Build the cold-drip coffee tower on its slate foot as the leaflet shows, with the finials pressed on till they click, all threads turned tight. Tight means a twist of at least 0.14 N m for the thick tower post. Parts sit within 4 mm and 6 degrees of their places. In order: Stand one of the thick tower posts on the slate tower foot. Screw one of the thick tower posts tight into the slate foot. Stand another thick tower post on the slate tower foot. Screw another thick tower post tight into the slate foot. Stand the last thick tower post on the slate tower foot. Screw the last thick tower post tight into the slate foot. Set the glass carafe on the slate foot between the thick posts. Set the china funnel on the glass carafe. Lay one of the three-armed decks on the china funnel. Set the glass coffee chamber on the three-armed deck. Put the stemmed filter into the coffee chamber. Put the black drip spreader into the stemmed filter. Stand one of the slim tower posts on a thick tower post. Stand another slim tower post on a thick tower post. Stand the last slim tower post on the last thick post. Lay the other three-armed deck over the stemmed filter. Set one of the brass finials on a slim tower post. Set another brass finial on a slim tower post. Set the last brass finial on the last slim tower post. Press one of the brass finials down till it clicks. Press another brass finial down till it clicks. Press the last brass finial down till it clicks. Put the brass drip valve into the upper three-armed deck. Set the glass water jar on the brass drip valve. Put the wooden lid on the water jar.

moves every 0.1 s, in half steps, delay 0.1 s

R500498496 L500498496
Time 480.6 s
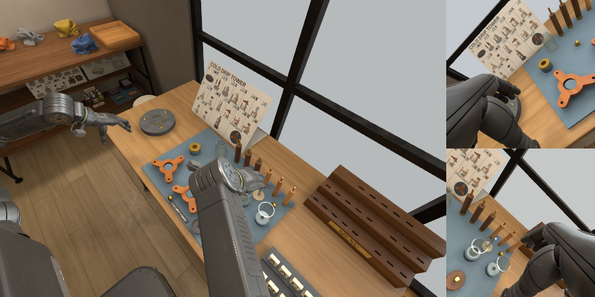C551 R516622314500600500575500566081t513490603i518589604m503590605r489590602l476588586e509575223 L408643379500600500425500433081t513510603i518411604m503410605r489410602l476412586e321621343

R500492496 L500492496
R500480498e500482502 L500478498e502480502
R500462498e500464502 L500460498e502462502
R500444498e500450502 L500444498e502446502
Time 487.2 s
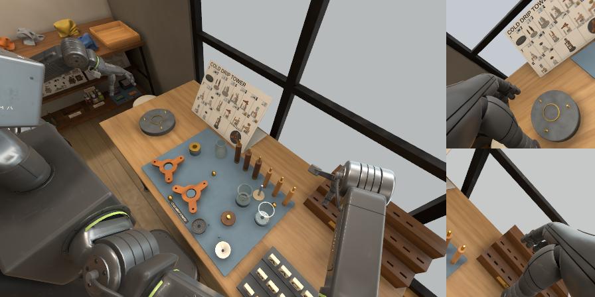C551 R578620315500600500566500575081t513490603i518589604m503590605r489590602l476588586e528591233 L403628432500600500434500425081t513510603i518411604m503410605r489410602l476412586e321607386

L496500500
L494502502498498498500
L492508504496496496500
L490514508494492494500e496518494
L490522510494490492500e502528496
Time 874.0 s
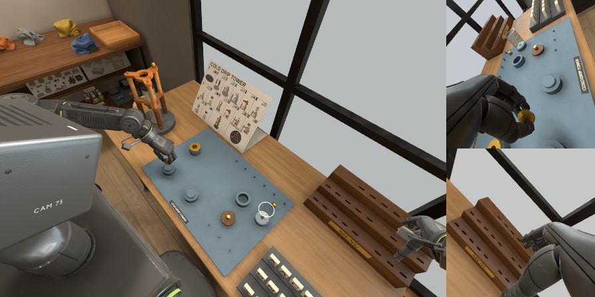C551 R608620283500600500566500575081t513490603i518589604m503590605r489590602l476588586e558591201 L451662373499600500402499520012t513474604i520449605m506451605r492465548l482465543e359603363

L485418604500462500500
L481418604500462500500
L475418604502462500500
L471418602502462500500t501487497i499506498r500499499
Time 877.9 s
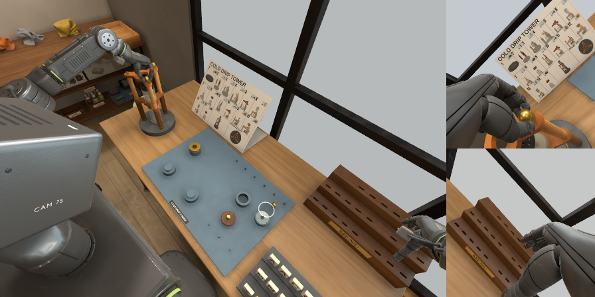C551 R608620284500600500566500575081t513490603i518589604m503590605r489590602l476588586e558591201 L427622441501600499421500438012t514475604i520449605m505451605r492464547l482465543e366596369

L498506498
L498502498
L498502498
Lt500489497i499505498
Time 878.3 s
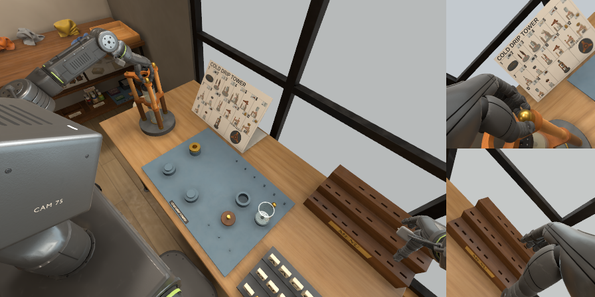C551 R608620283500600500566500575081t513490603i518589604m503590605r489590602l476588586e558591201 L427623441501600499421500438012t513475605i520449605m505451605r492464547l482465543e366596369

Lt500488496m499506497
L498498498t500487496i499506498m499507497
hold
Lm500506497
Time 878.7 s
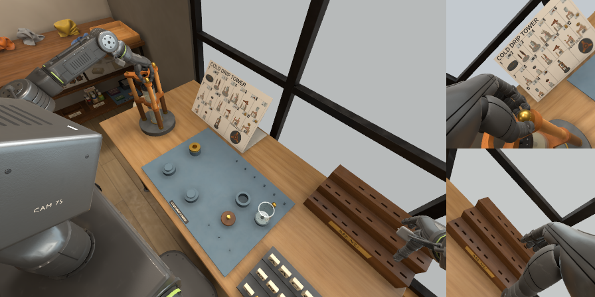C551 R608620283500600500566500575081t513490603i518589604m503590605r489590602l476588586e558591201 L427623441501600499421500438012t513475604i520449605m504452605r492464547l482465543e366596369

hold
hold
hold
L500500498t500493498i499503499m500504499
Lt500499500i500501500m500501500
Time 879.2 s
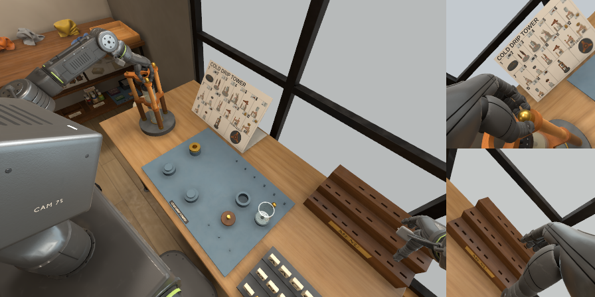C551 R608620283500600500566500575081t513490603i518589604m503590605r489590602l476588586e558591201 L427623441501600499421500438012t513475604i520449605m504451605r492464547l482465543e366596369

Lt500501500i500499500m500499500
Lt500501500i500498500m500498500
L498498498t500502500i500497500m500498500
L498494498t500502500i500497500m500497500
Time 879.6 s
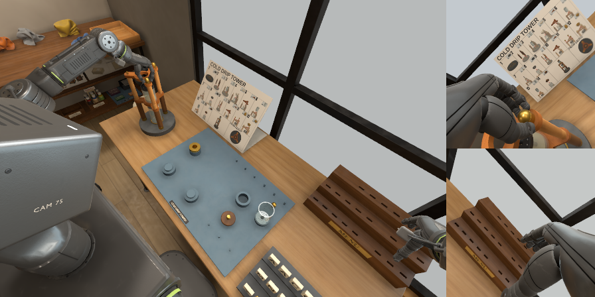C551 R608620283500600500566500575081t513490603i518589604m503590605r489590602l476588586e558591201 L427623441501600499421500438016t513477605i520447605m504449605r492464547l482465543e366596369

L498476498t500507500i500492500m500490500r500501502l500500501
L502458496t500506500m500490500r500502505l500500503
L516446486t500504500r500500504l500501503
L534450472500504500500m501497500r500501502l501502504
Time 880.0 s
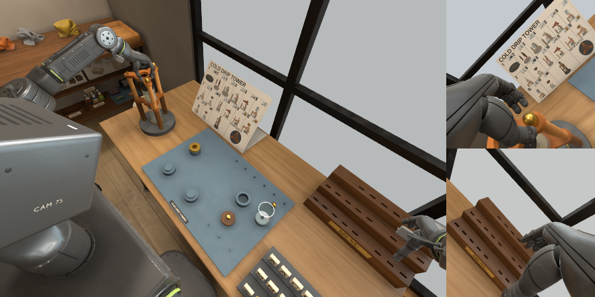C551 R608619284500600500566500575081t513490603i518589604m503590605r489590602l476588586e558591201 L428618440501600499422500438031t513483605i520439605m504440605r492466551l481465545e367595369

L561474449500506500500r500500502l500501503
L583498433500508500500
L595522423500510500500l500500501
L597536421500510498500r500500502l501500501
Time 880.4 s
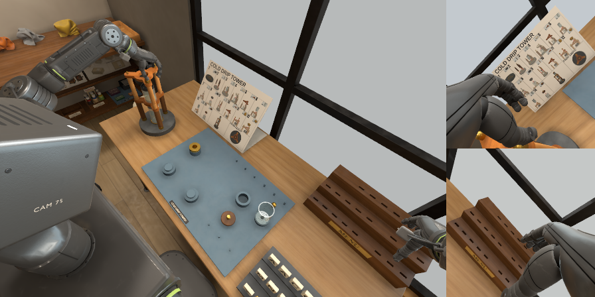C551 R608620283500600500566500575081t513490603i518589604m503590605r489590602l476588586e558591201 L441616430500600499419500441032t513483605i520439605m505439605r492466553l481466548e368594370

L597546421500510498500
L595552421498510498500r500500502l500500501
L595556421498510500500e530494518
L595558423498510500500
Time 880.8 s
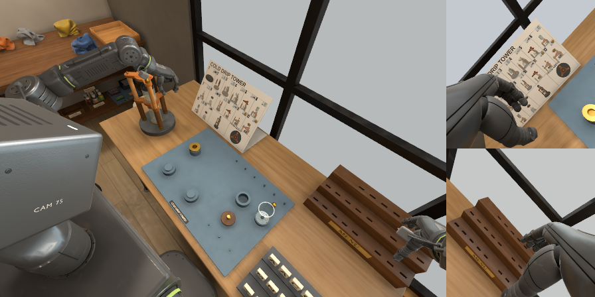C551 R608620283500600500566500575081t513490603i518589604m503590605r489590602l476588586e558591201 L460626415500600499415500447032t513483605i520439605m505439605r492466555l482467549e372595373

L595556423500510500500
L593558423500510498500l501501501
L593558423500510498500
L593558423500512498500
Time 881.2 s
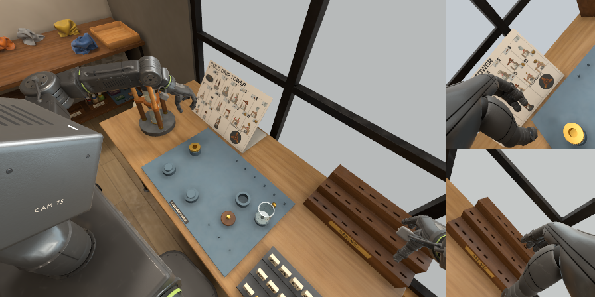C551 R608620283500600500566500575081t513490603i518589604m503590605r489590602l476588586e558591201 L474635404500600499413500451032t513483605i520439605m505439605r492466555l482467550e380594377

L593556423500512498500e578504529
L593556423500510498500e586504527
L593558425500510500500e592508525
Re500504500 L591560425500510500500e598512519
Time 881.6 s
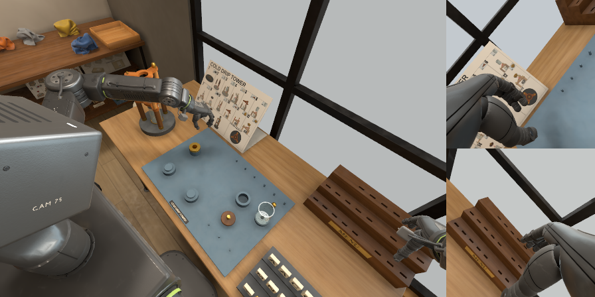C551 R608620283500600500566500575081t513490603i518589604m503590605r489590602l476588586e558590201 L491645391500600499410499457032t513483605i520439605m505439605r492466555l482468550e395595382

L593558425500510498500e602516515
L593556425500510498500
L593554425500510498500
L591556425500510498500
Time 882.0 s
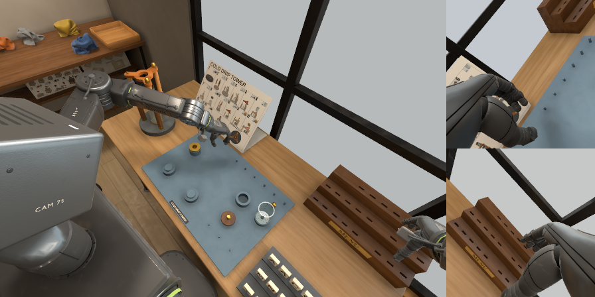C551 R608620283500600500566500575081t513490603i518589604m503590605r489590602l476588586e558591201 L508655378499600499407499462032t513483605i520439605m505439605r492466555l482468550e413598384

L591558425500508498500
L593558425502508498500e612532480
L593558425502510500500
L593556425502510500500
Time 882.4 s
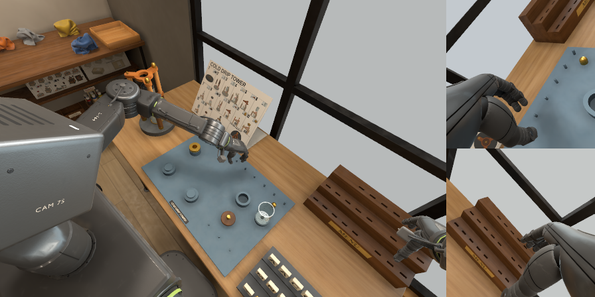C551 R608620283500600500566500575081t513490603i518589604m503590605r489590602l476588586e558591201 L524666365499600499405499468032t513483605i520439605m505439605r492466555l482468550e432604381

L591556425500510498500
L591556427500510498500
L591558427502510498500e599544439
L591560429502508498500e599542429
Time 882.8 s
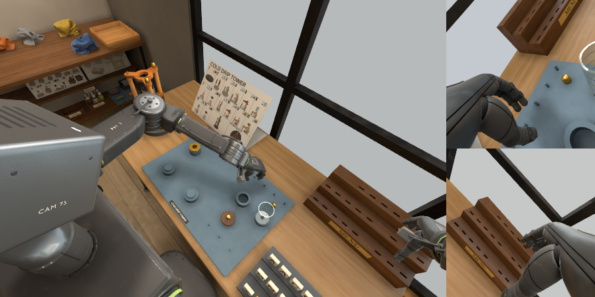C551 R608620283500600500566500575081t513490603i518589604m503590605r489590602l476588586e558591201 L541676351499600499404499474032t513483605i520439605m505439605r492466555l482468550e450612373

L589562429502508498500e593542421
L585560433502508498500
L569554445502508498500e565552421
L547544461e541552437
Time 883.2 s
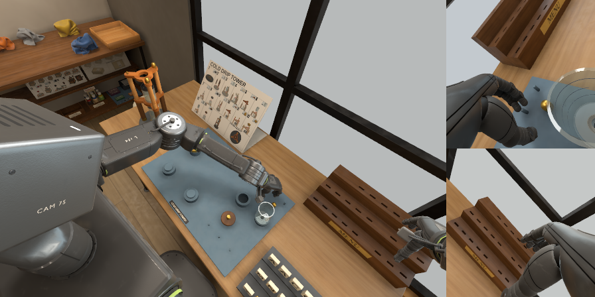C551 R608620283500600500566500575081t513490603i518589604m503590605r489590602l476588586e558591201 L556687339499600500402499479032t513483605i520439605m505439605r492466555l482468550e465619359

L524526480
L508512494
L500502502500500498500
hold
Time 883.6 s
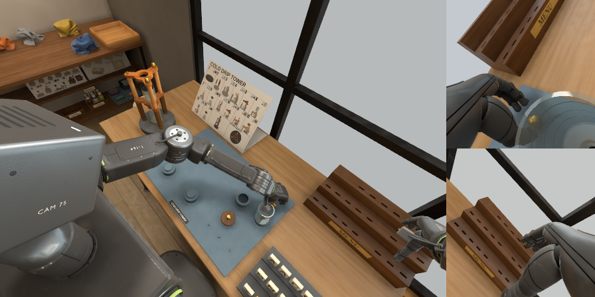C551 R608620283500600500566500575081t513490603i518589604m503590605r489590602l476588586e558591201 L560690337499600500402499480032t513483605i520439605m505439605r492466555l482468550e468624354

hold
L496512502e498520492
L496528502e494534486
L494538502e494548480
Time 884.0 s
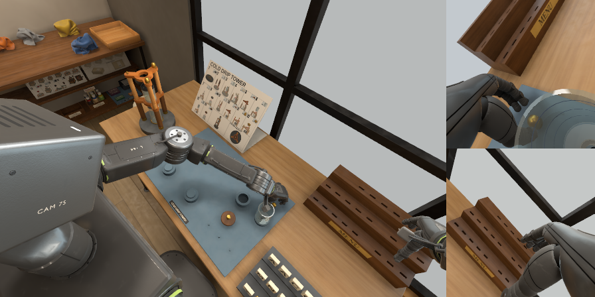C551 R608620283500600500566500575081t513490603i518589604m503590605r489590602l476588586e558591201 L560692337499600500402499480032t513483605i520439605m505439605r492466555l482468550e467626354

L496536500e496546478
L496526498
hold
hold
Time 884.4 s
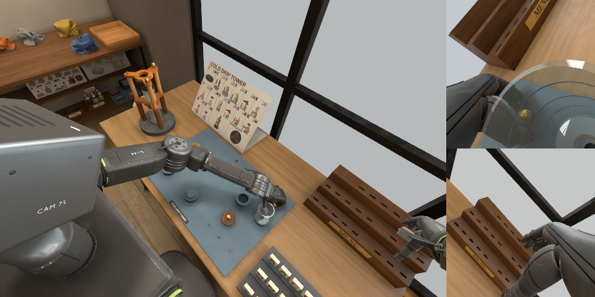C551 R608620283500600500566500575081t513490603i518589604m503590605r489590602l476588586e558591201 L560698337499600500402499480032t513483605i520439605m505439605r492466555l482468550e466632351

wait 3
L496498502
hold
hold
L496496500
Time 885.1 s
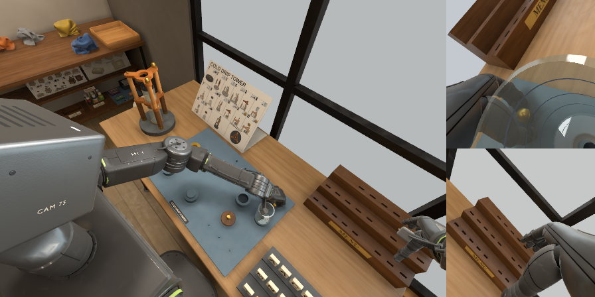C551 R608620283500600500566500575081t513490603i518589604m503590605r489590602l476588586e558591201 L559698337500600500402499480032t513483605i520439605m505439605r492466555l482468550e466632351

hold
hold
hold
Lt500494500i500505500m500505500
hold
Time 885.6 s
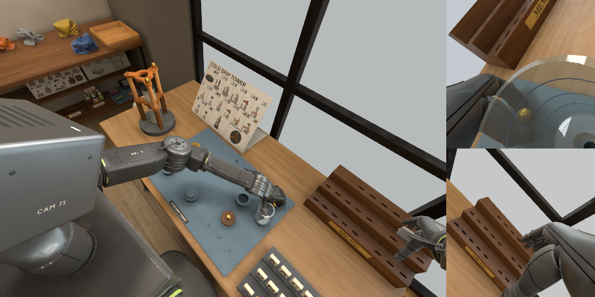C551 R608620283500600500566500575081t513490603i518589604m503590605r489590602l476588586e558591201 L559697337500600500402500480030t513482605i520440605m505440605r492466555l482468550e466632351

Li500505500m500506500
Lt500495500i500505500m500506500
Lt500496500i500505500m500506500
Lt500496500i500505500m500506500
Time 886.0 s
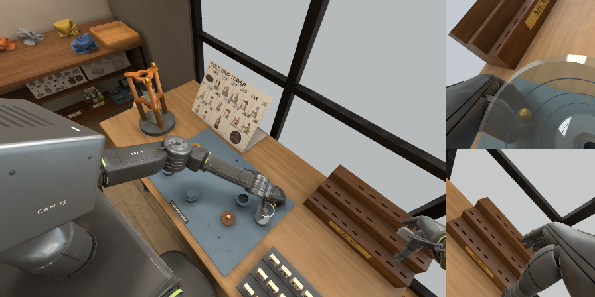C551 R608620283500600500566500575081t513490603i518589604m503590605r489590602l476588586e558591201 L559697337500600500402499480016t513475605i520446605m505447606r492466555l482468550e466632351

Li500505500m500506500
Lt500496499i499502500m500502499
Lt501490497i499503499m500503498r500500499l500500498
Lt501484495i498505498m499505497r500500497
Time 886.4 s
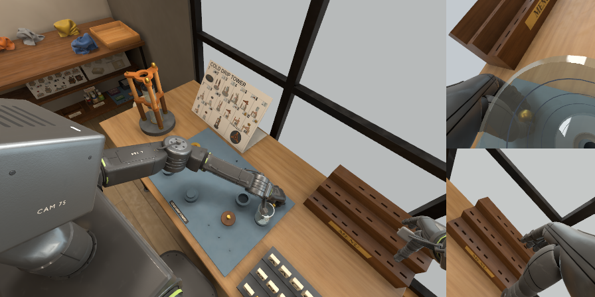C551 R608620283500600500566500575081t513490603i518589604m503590605r489590602l476588586e558591201 L559697337500600500402499480013t513474605i520448606m506449606r492466554l482467549e466632351

Lt501486495l501500498
Lt501486496i499508498m499507497l501500498
L494486500i499509497r500500498l501500498
L490464502r500500498l500500498
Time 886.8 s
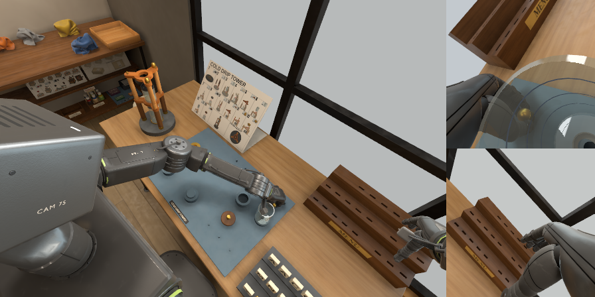C551 R608620283500600500566500575081t513490603i518589604m503590605r489590602l476588586e558591201 L559696337500600500402500480012t513473604i520448606m505450605r492466552l483467547e466632352

L474438510500496500500
L450418519500492500500i499508497r500500498l500500498
L424408529500488500500
L406410535500488500500
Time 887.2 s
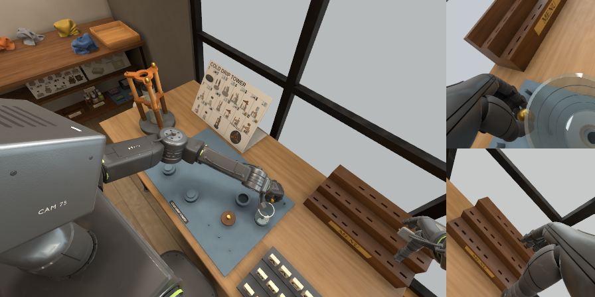C551 R608620283500600500566500575081t513490603i518589604m503590605r489590602l476588586e558591201 L553685340500600500403500476012t513474605i520449605m505450605r492466550l483467545e459628361

L397416539500486500500r500499498l500499499e421458575
L391424542500484502500
L389426544498484502500
L385430544498484502500
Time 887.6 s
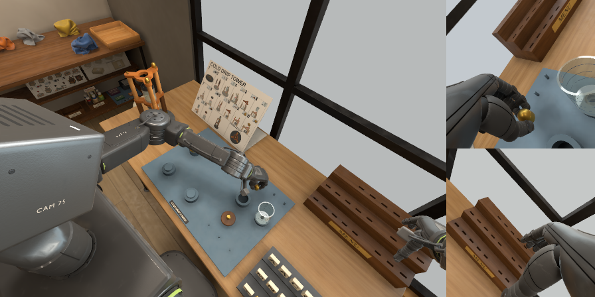C551 R608620283500600500566500575081t513490603i518589604m503590605r489590602l476588586e558591201 L532669348501600500406501466012t513474605i520449605m505450605r492465548l482466544e444621374

L383432544498484502500r499499499l500499499
L383436544500484502500e399454541
L383436546500484502500e398434535
L383440548500484504500e390430530
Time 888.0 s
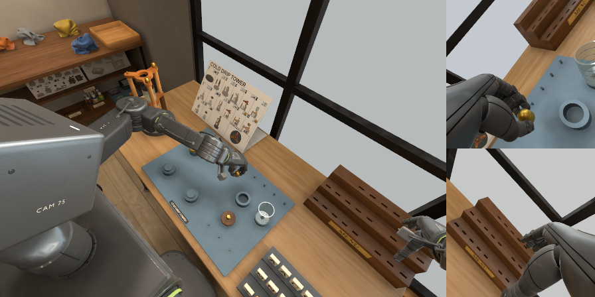C551 R608620283500600500566500575081t513490603i518589604m503590605r489590602l476588586e558591201 L515660355501600500409501458012t513474605i520449605m505450605r491464547l482466543e426614382

L383440550500484504500e386426520
L383442552498484504500e382438508
L385442556498484502500e376450498
L385442558498484502500
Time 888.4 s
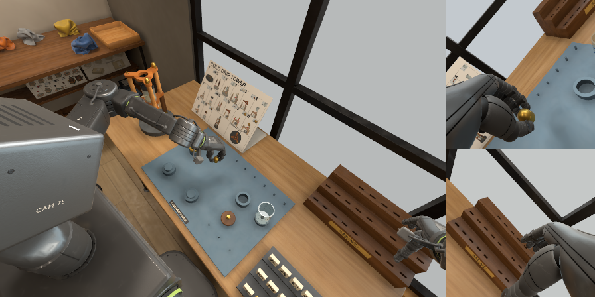C551 R608620283500600500566500575081t513490603i518589604m503590605r489590602l476588586e558591201 L495650364500600500413500450012t513474605i520449605m505450605r491464547l482465543e405603384

L387444562500484502500
L389444566500484502500
L391446570500482502500
L393448574500482502500
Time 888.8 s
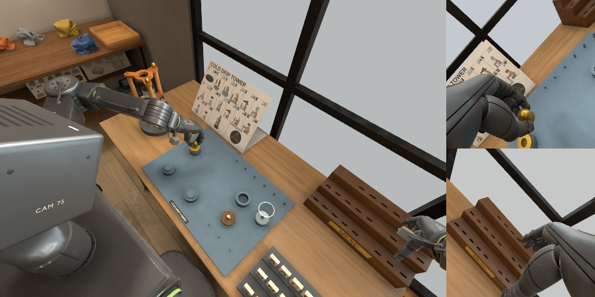C551 R608620283500600500566500575081t513490603i518589604m503590605r489590602l476588586e558591201 L476640375500600500419500442012t513474605i520449605m505450605r491464547l482465543e382599378

L393450578500482502500
L395450579500484500500
L397452583500484500500
L401452587500484500500
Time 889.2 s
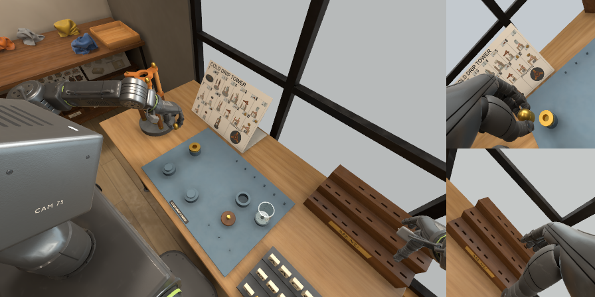C551 R608620283500600500566500575081t513490603i518589604m503590605r489590602l476588586e558591201 L458631389500600500425500434012t513474605i520449605m505450605r491464547l482465543e365599368

L403456591500482502500
L407458593500482502500
L409460595502482502500
L411460597502482500500
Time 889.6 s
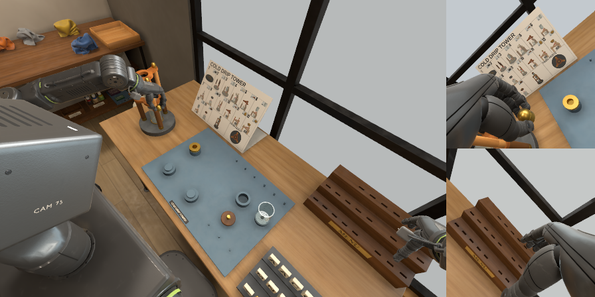C551 R608620283500600500566500575081t513490603i518589604m503590605r489590602l476588586e558591201 L440623407500600500433499426012t513474605i520449605m505450605r491464547l482465543e358599362

L413462601502482500500
L415464603500482502500
L417466605502482502500
L419468605502482502500
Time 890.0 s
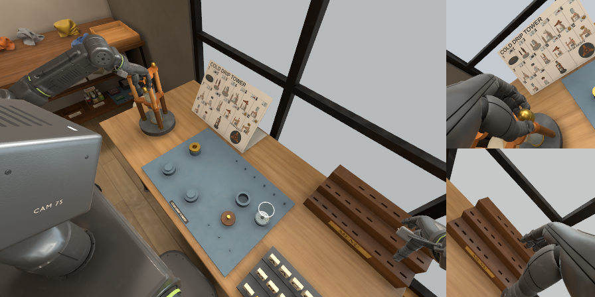C551 R608620284500600500566500575081t513490603i518589604m503590605r489590602l476588586e558591201 L425617425500600499441499419012t513474605i520449605m505450605r491464547l482465543e357599361

L417472605502482502500
L417476605502482500500
L417482605502482500500
L417492603502482502500e538486529
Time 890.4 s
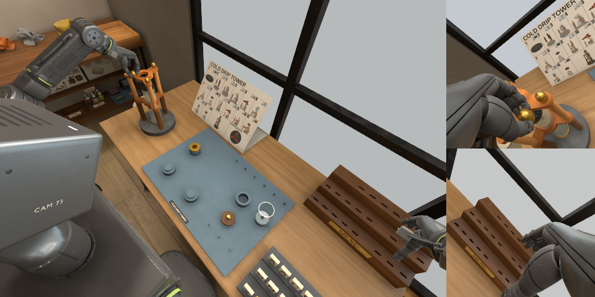C551 R608620284500600500566500575081t513490603i518589604m503590605r489590602l476588586e558591201 L411613444500600499450499413012t513474605i520449605m505450605r491464547l482465543e361598365

L427506591502484502500e536484525
L447522567
L469526538504492502500
L486516516
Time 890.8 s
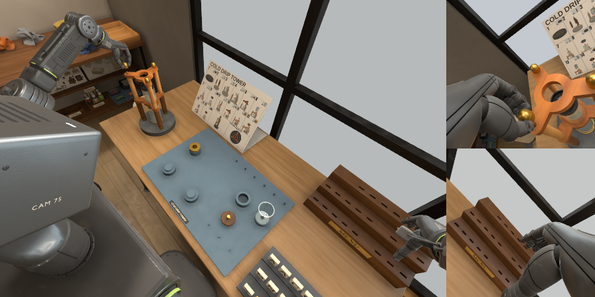C551 R608620284500600500566500575081t513490603i518589604m503590605r489590602l476588586e558590201 L402616455500600499455499411012t513474605i520449605m505450605r491464547l482465543e366596369

hold
L498500500
hold
hold
L500500498
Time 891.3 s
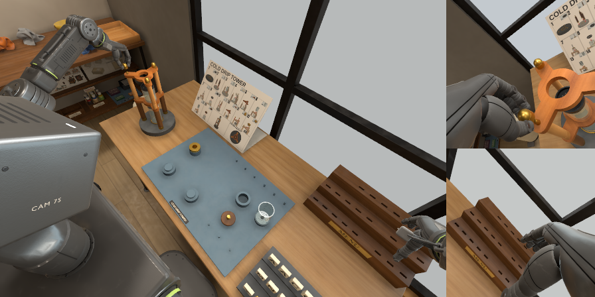C551 R608620284500600500566500575081t513490603i518589604m503590605r489590602l476588586e558590201 L402617456499600500456500410012t513474605i520449605m505450605r491464547l482465543e366596369

L500504498
L498510498
L498512498
L498512498
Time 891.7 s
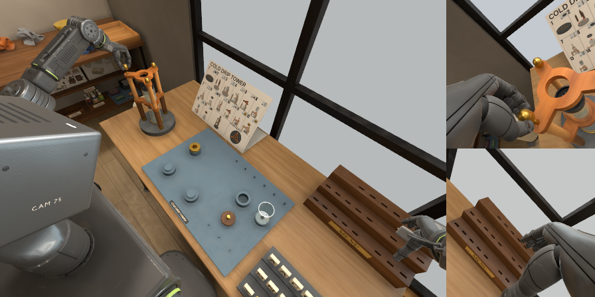C551 R608620284500600500566500575081t513490603i518589604m503590605r489590602l476588586e558590201 L402619456499600500456500410012t513474605i520449605m505450605r491464547l482465543e366596369

L498512498
L498512498
L498512498
L498512496
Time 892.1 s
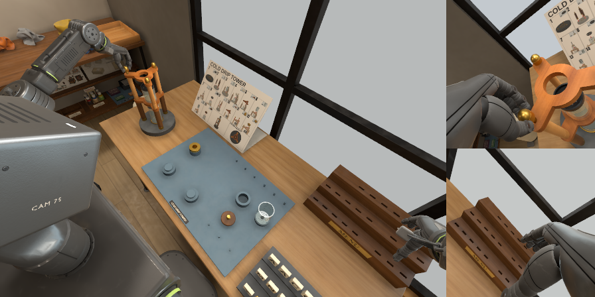C551 R608620284500600500566500575081t513490603i518589604m503590605r489590602l476588586e558590201 L402621456499600500456500410012t513474605i520449605m505450605r491464547l482465543e365597368

L498512496
L498512496
L500512498t500486495i498508497m501505498l500499500
L500508498
